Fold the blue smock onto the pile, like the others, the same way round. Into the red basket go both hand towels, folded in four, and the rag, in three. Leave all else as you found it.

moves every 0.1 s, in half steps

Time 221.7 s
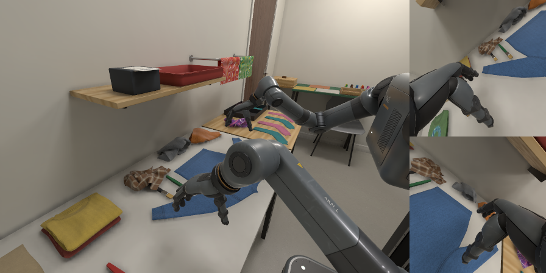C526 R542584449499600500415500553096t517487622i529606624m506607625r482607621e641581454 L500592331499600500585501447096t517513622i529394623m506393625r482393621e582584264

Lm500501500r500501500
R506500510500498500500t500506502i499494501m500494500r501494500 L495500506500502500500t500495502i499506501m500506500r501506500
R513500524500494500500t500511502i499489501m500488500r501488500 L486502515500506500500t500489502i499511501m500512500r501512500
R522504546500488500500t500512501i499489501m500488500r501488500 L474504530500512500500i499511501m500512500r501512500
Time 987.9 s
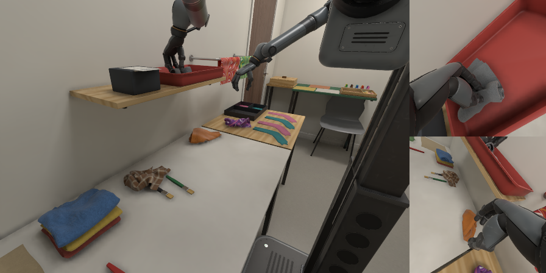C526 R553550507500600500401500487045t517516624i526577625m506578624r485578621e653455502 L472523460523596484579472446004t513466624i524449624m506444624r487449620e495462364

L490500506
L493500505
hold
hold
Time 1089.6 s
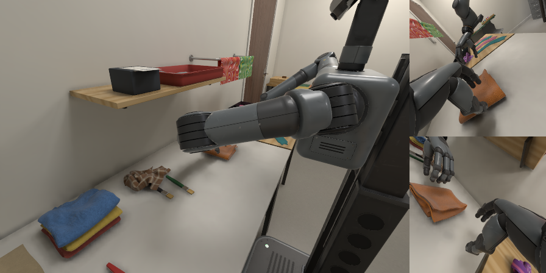C526 R554613508466594502406466507067t517505623i527588624m506589624r484588621e657516499 L524617456514597522447526419047t517485623i526422625m506421624r485421621e496547346

hold
L490502511
L478506522
L476514526
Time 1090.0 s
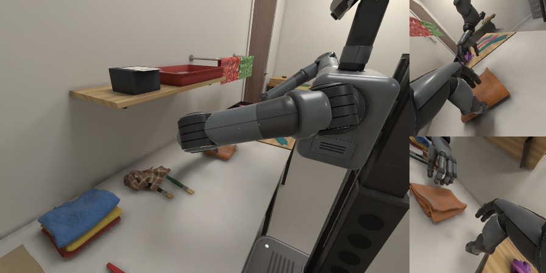C526 R554613508466594503406466507067t517505623i527588624m506589624r484588621e657516499 L521618459514597522447526419047t517485623i526422625m506421624r485421621e496548348

L478520522500498500500
L484528514
L488530510
L496520504
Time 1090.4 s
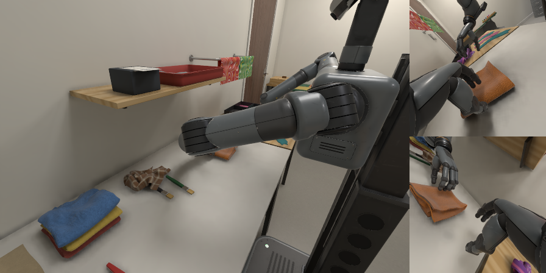C526 R554613508466594503406466507067t517505623i527588624m506589624r484588621e657516499 L517624462514597522448526419047t517485623i526422625m506421624r485421621e498553352

hold
L500500500
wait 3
L500508500
L500516500
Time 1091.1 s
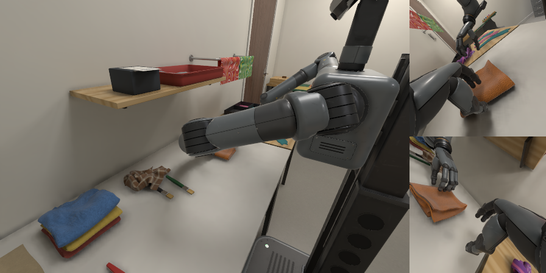C526 R554613508466594503406466507067t517505623i527588624m506589624r484588621e657516499 L517625462514597522448526419047t517485623i526422625m506421624r485421621e498554353

L500520500
L500516500
L501510498
hold
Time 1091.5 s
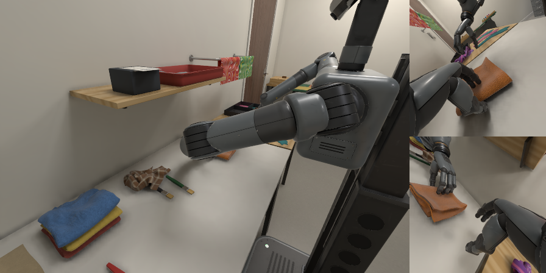C526 R554613508466594502406466507067t517505623i527588624m506589624r484588621e657516499 L517628462514597522448526419047t517485623i526422625m506421624r485421621e499556353

hold
hold
L500502500
hold
L500504500
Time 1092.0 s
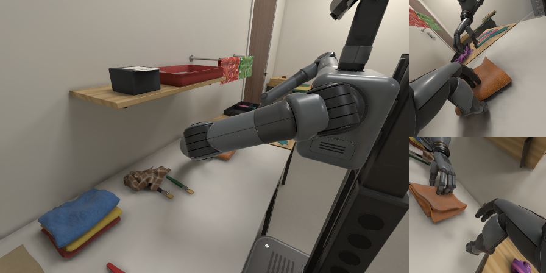C526 R554613508466594502406466507067t517505623i527588624m506589624r484588621e657516499 L517628462514597522448526419047t517485623i526422625m506421624r485421621e499556353

L502506501
L502506501
hold
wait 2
Lt500495500i500505500m500505500r500505500
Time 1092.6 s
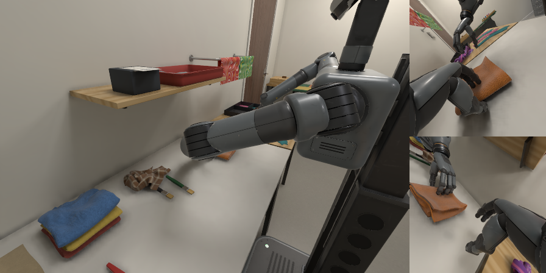C526 R554613508466594503406466507067t517505623i527588624m506589624r484588621e657516499 L517629462514597522448526418047t517485623i526422625m506421624r485421621e499556354

hold
Li500505500m500505500r500505500
Lt500496500i500505500m500505500r500505500
Li500505500m500505500r500505500
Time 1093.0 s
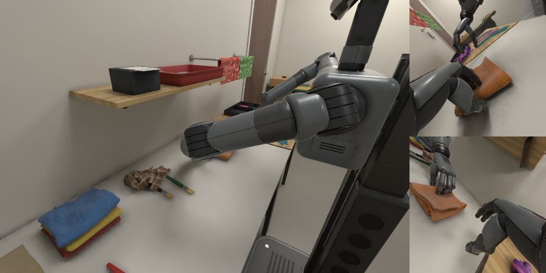C526 R554613508466594502406466507067t517505623i527588624m506589624r484588621e657516499 L518629462514597522448526419037t517480623i526427625m506426625r485427621e499556354

L502506501t500497500i499505500m500505500r500505500
Lt500497500i499506500m500505500r500505500
Lt500496500i499506500m500505500r500505500
L500506500i499507500m500506500r500505500
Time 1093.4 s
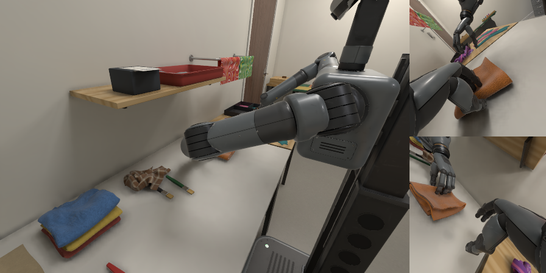C526 R554613508466594503406466507067t517505623i527588624m506589624r484588621e657516499 L518629463514596522448526419030t517478623i525431625m506431625r486433621e500557354

Lt500496500i499508499m500506499r500505500
Lt500495500i499508499m500506499r500505500
Lm500506499r500505500
L499508497t500497500i500503499r500505500
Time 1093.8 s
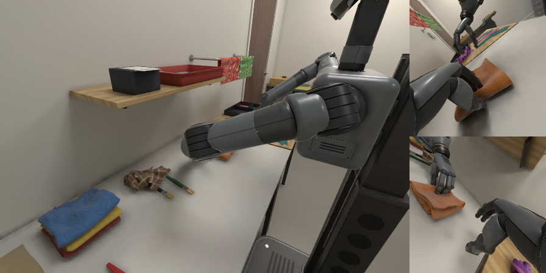C526 R554613508466594503406466507067t517505623i527588624m506589624r484588621e657516499 L518629463514596522448527419025t517476624i525436626m506435625r486439621e500557354

Lt500499500m500505500r500505500
Lm500506500r501506500
Lr501506500
Lt501489498i499507498m500503498r500501499
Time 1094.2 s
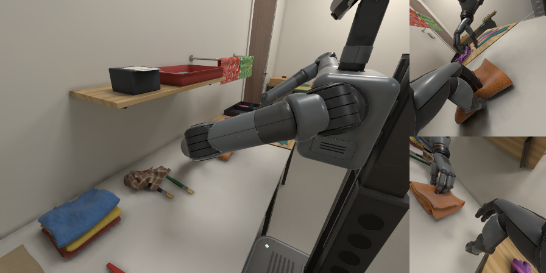C526 R555613508466594503406465507067t517505623i527588624m506589624r484588621e657516499 L518629463514596522448527419024t516477624i525436625m506438626r487444622e500557354

Lt503472492i499516495m500507496r500500499
Lt505459483i498523491m500511494
Lt505461482i498522491m500512495
Li498520491m500511496r500502500
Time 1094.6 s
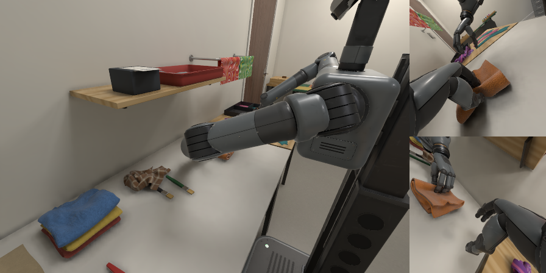C526 R554613508466594503406466507067t517505623i527588624m506589624r484588621e657516499 L518629463514596522448527419005t518463621i525442623m506441623r487444621e500557354

L498508499500500500500i498521491m500512496
L498508499503500499500t504468483i498522491r500503500
L499508497504500497500t504467483m500513495r500503500
L499508497504500496500t504466482i498523490m500514495r500504500
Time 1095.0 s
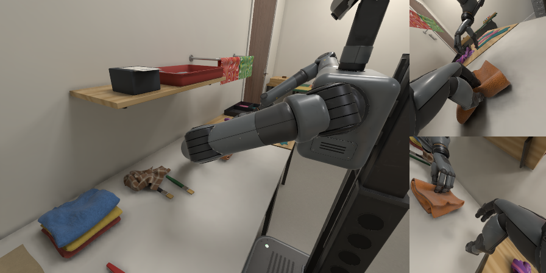C526 R554613508466594503406465507067t517505623i527588624m506589624r484588621e657516499 L518629463515596525449529419005t518463622i524442624m506441624r487445622e500558352

L499508497506500496500i498524489m500514494
L498508499506500496500t504465481
L499510497506500496500m500514494r500503499
L499510497507500495500i498524489
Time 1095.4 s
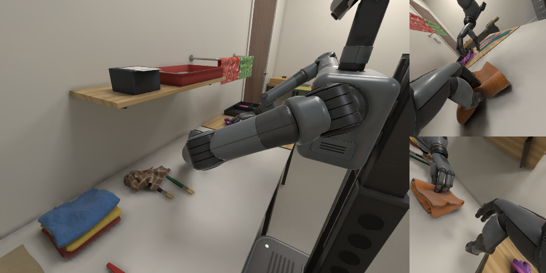C526 R554613508466594503406465507067t517505623i527588624m506589624r484588621e657516499 L518629463518594530449535421004t518463622i524443624m506442625r487447622e501562350

L499508497507500495500
L498508499507500495500m500515494
L498510499506500496500t504464481i498524488m500515493r500503499
L498510499506500496500i498525488
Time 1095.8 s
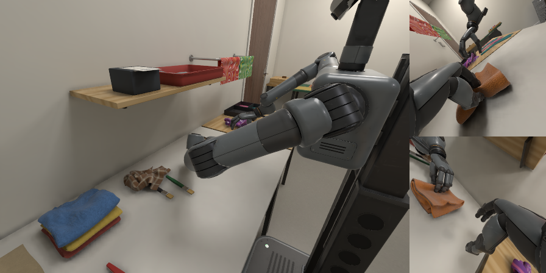C526 R554613508466594503406466507067t517505623i527588624m506589624r484588621e657516499 L518629463522591535451541423004t518463622i524443625m506442625r487448622e503566348

L498508499504500496500
L498508499504500496500
L500510500504500496500m500515493
L500508500504500497500
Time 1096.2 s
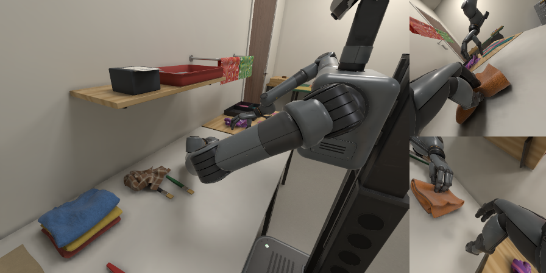C526 R554613508466594503406466507067t517505623i527588624m506589624r484588621e657516499 L518629463525589539452546425004t518463622i524443625m506442625r487448622e505569347

hold
L500508500
hold
hold
L502494501
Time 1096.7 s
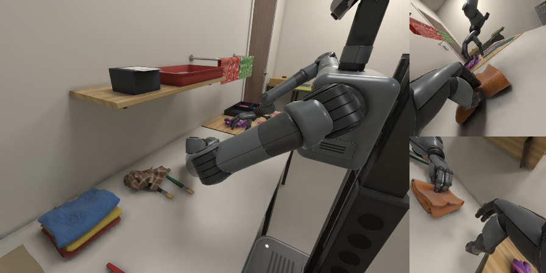C526 R554613508466594503406466507067t517505623i527588624m506589624r484588621e657516499 L518629462525588540452547426004t518463622i524443625m506442625r487448622e505570347

L503478504
L506458510497498501500
L509442513496498503500t505464481r500502500
L511434514496498504500m500515493
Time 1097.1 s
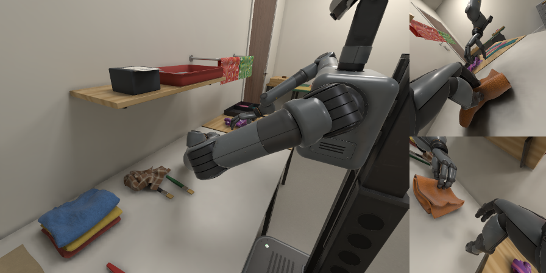C526 R554613508466594502406466507067t517505623i527588624m506589624r484588621e657516499 L519621464524589538452545425003t518463622i524443625m506443625r487450621e502564346

L513436515494498504500i498525488
L514436516494496504500
L516436517492496503500t505463480m500516493
L515436514492492503500i498525488
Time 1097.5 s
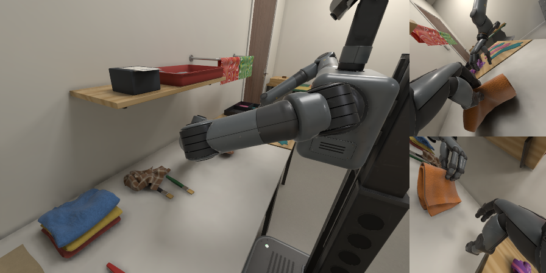C526 R554613508466594503406466507067t517505623i527588624m506589624r484588621e657516499 L522607467520592534453540421003t518463622i524444625m506443625r487450622e497552349

L516436512494488504500r500501499
L515436510494482504500i498526487m500516492r500502499
L514434507495476502500t505462479
L515434505495474502500
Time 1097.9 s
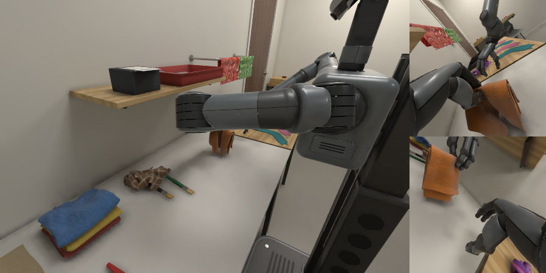C526 R554613508466594502406466507067t517505623i527588624m506589624r484588621e657516499 L525593470514594532464535414003t517464622i524444625m506443626r487451621e494534351

L518436504494474504500
L519442503495472502500
L517450502496470500500
L513456500496470500500
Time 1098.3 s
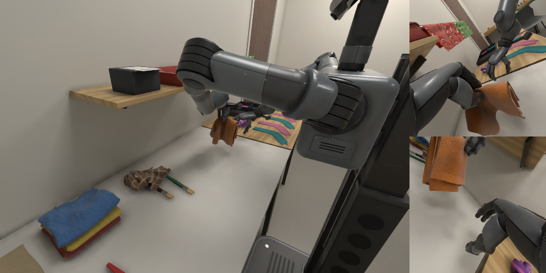C526 R554613508466594502406466507067t517505623i527588624m506589624r484588621e657516499 L528581470507595531482532407003t517464622i524445625m506443626r487451621e498507356

L513460497497470501500
L513464497499470502500
L512468499499470502500e565410530
L512470499497470501500e565426526
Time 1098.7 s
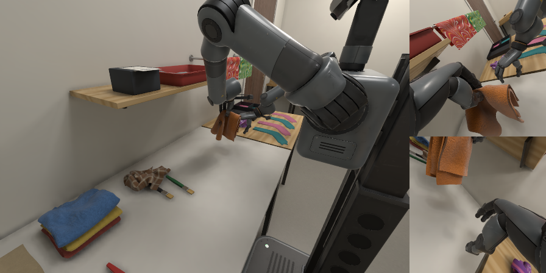C526 R554613508466594502406466507067t517505623i527588624m506589624r484588621e657516499 L530574470499595531504531405003t516464622i524445625m506443626r487450621e511484363

L511472496497470501500e565436521
L511472496499470502500i498525488e565444518
L512472499499470502500e563450518
L510474498500470500500t507461479e561456517
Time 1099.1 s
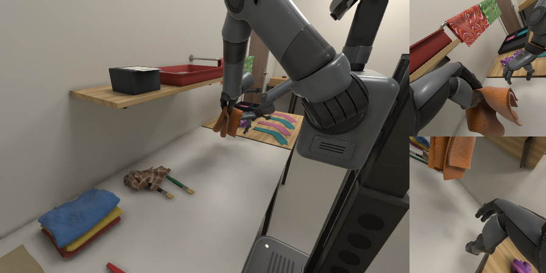C526 R554613508466594502406466507067t517505623i527588624m506589624r484588621e657516499 L532568469493596529525530408003t515464623i524446625m506443626r487450622e524472367

L510472498500470500500m500516492e560460514
L510472498500470500500e557466510
L510474498497470501500i498525487m500517492e556472510
L507472499499468502500e552478508
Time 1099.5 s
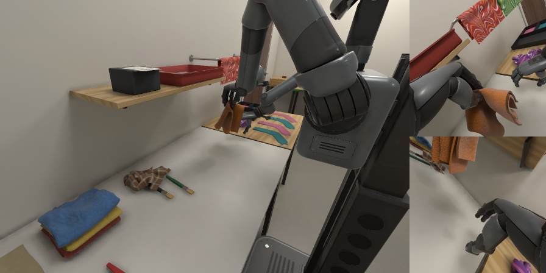C526 R554613508466594502406466507067t517505623i527588624m506589624r484588621e657516499 L534562469487596526545529416003t514464623i524446625m506443626r487450622e536465369

L507472499500468500500t508460479e546482507
L505474498500470500500e537486507
L505476498500472500500e527490509
L503480499500476500500r501508496e516496508
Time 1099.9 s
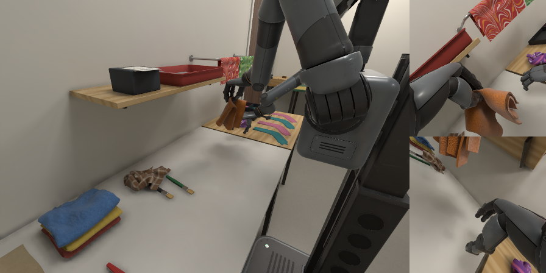C526 R554613508466594502406466507067t517505623i527588624m506589624r484588621e657516499 L535556468481596523562529428003t514464623i524446625m506443626r487449622e544461370

L503486499500482500500e508500506
L503494499499490502500e504502504
hold
hold
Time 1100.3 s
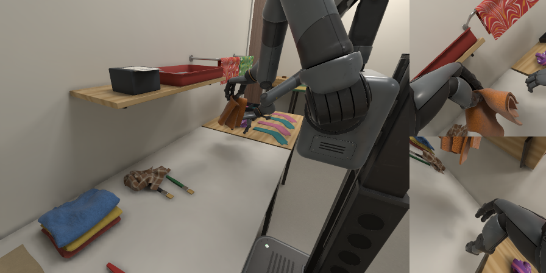C526 R554613508466594502406466507067t517505623i527588624m506589624r484588621e657516499 L536555468479596520568529433003t513464623i524446625m506444626r487450621e545461371

hold
hold
hold
hold
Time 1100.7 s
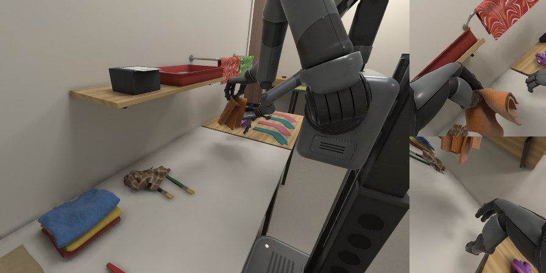C526 R554613508466594502406466507067t517505623i527588624m506589624r484588621e657516499 L536555468479596520568530433003t513464623i524446625m506444626r487450621e545461371

hold
hold
hold
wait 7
L498498499
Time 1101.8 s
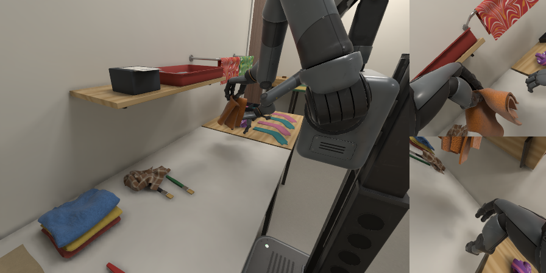C526 R554613508466594502406466507067t517505623i527588624m506589624r484588621e657516499 L536555468479596521568530433003t513464623i524446625m506444626r487450621e545461371

R500496500 L498494499
R500488500e500488500 L500488500e500488500
R500478500e500478500 L503478499e501476503
R500468500e499468502 L501470498e501466503
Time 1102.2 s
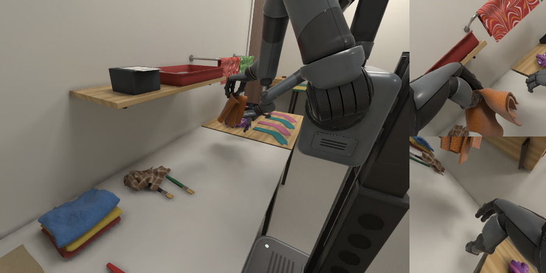C526 R554610508466594502406466507067t517505623i527588624m506589624r484588621e657513499 L535551468479596521568530433003t513464623i524446625m506444626r487450621e545459371

R501462498e500462500 L501462498e500460500
R498454499e501456498 L500454500e501456498
R500448500e502450496 L500446500e501454494
R500448500e502450496 L500448500e501456494
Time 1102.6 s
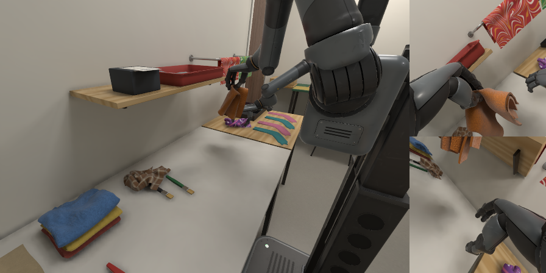C526 R554600508466594503406466507067t517505623i527588624m506589624r484588621e658504498 L535541468479596521568530433003t513464623i524446625m506444626r487450621e545450370

R501454498e501456498 L501454498e501458498
R500460500e500460500 L501460498e502458501
R500460500e500460500 L500460500e502458501
R500460500e500460500 L500460500e499460502
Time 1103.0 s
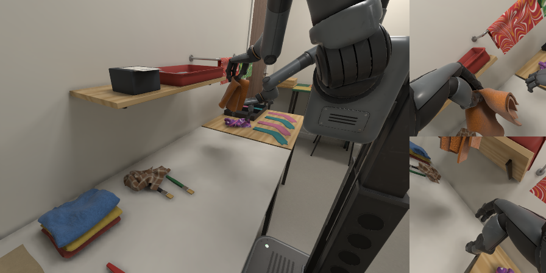C526 R554590508466594502406465507067t517505623i527588624m506589624r484588621e658494498 L536532468479596521568530433003t513464623i524446625m506444626r487450621e545441370

R500460500e500458500 L500458500e500458500
R500458500e500458500 L500456500e500458500
R498456499e500458500 L498458499e500458500
R501458498e500458500 L498458499e500458500
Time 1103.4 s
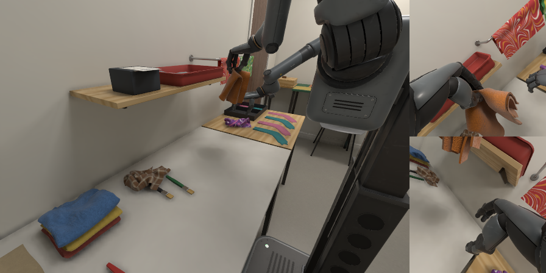C526 R554581508466594503406466507067t517505623i527588624m506589624r484588621e658485498 L535523468479596521568530433003t513464623i524446625m506444626r487450621e545432370

R500458500e500458500 L500460500e500458500
R500458500e500458500 L500458500e500458500
R500460500e500460500 L501460498e500458500
R500458500e500460500 L501458498e500458500
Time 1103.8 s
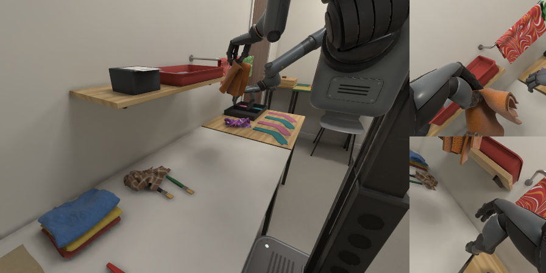C526 R554572508466594502406466507067t517505623i527588624m506589624r484588621e658476498 L535514468479596521568530433003t513464623i524446625m506444626r487450621e545423370

R500458500e500458500 L500456500e500458500
R501458498e500458500 L500456500e500458500
R499458497e500458500 L500458500e500458500
R500458500e500458500 L501458498e500458500
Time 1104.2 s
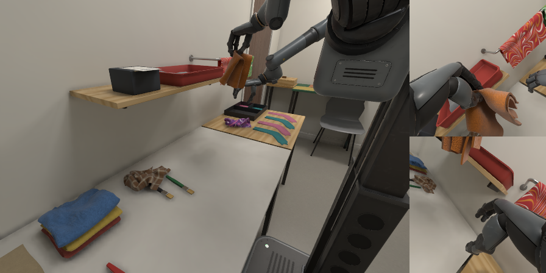C526 R554563508466594502406466507067t517505623i527588624m506589624r484588621e658467498 L535504468479596521568530433003t513464623i524446625m506444626r487450621e545414370

R500458500e500458500 L500458500e502458501
R500460500e500460500 L500460500e502458501
R500458500e500460500 L500460500e500460500
R500460500e500460500 L501460498e500460500
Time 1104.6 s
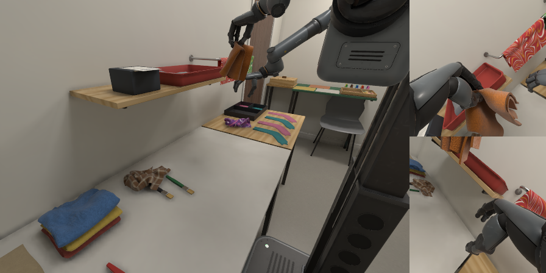C526 R554554508466594503406466507067t517505623i527588624m506589624r484588621e658458498 L535496468479596521568530433003t513464623i524446625m506444626r487450621e545405370

R500464500e499462502 L501462498e499460502
R499470497e498468504 L500470500e499462506
R500478500e498476504 L500478500e498472508
R500488500 L500488500e498484504
